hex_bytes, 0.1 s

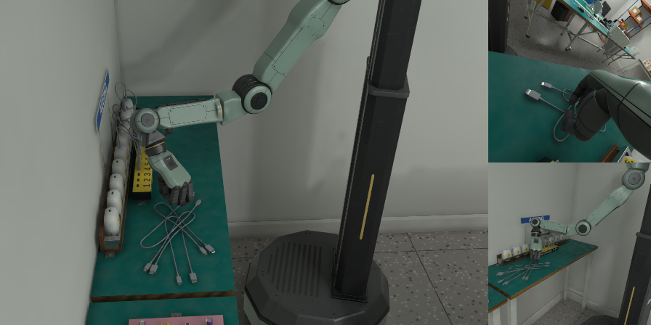R -172 1082 1381, -12 99 -2, 79 8 -60, 4, tips 22 39 129, 24 74 130, 8 52 89, -13 48 80. Base. Camera 1114, 2 56 83, 100 -4 0

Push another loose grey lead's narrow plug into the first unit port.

8668A480181294575EF63800800800800800800800800800800800800800800800
